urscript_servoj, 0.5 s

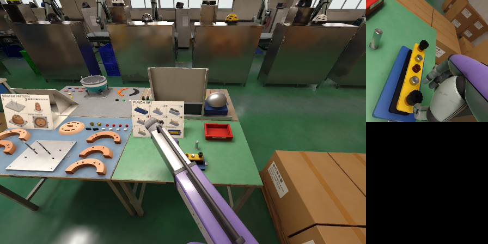R joints -40 85 246 -26 -113 134, 606 352 147, 0 0 -100, -15 -99 0, 40, tips 15 20 122, 21 75 123, 4 75 123, -12 76 120, -27 77 107. Torso joints 706. Base. Camera 39 187 894, 74 13 -66, 17 -98 0
servoj([-0.6937, 1.4919, 0.246, -0.4518, -1.9661, 2.3376])
rq_move(146)
set_thumb([0.015, 0.020, 0.122])
set_index([0.021, 0.075, 0.123])
set_middle([0.004, 0.075, 0.123])
set_ring([-0.012, 0.076, 0.120])
set_little([-0.027, 0.077, 0.107])
set_torso([0.706])
set_base([0.000, 0.000, 0.0000])

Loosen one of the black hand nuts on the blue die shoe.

servoj([-0.6812, 1.4501, 0.256, -0.4128, -1.9494, 2.4104])
rq_move(203)
set_thumb([0.015, 0.033, 0.122])
set_index([0.021, 0.067, 0.123])
set_middle([0.004, 0.063, 0.123])
set_ring([-0.012, 0.066, 0.120])
set_little([-0.027, 0.067, 0.107])
set_base([0.000, 0.000, -0.0001])
